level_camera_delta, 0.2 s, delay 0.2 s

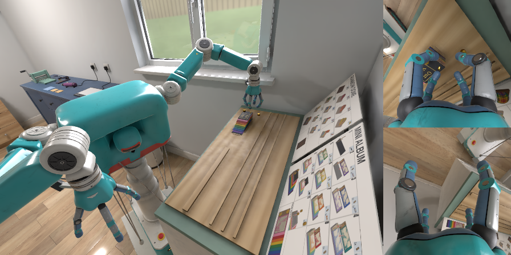R -258 403 254, -1 100 0, 80 1 60, 126, tips 0 -73 123, 72 0 123, 0 72 123, -72 0 123. L 292 522 948, -1 100 0, 58 0 81, 46, tips 0 30 123, 29 0 124, 0 -29 123, -30 0 123. Base. Camera 611, -7 56 83, 99 13 0

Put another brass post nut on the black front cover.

R500500500 L525510504501409499501t500500500i500500500m500500500r500500500 B500500500
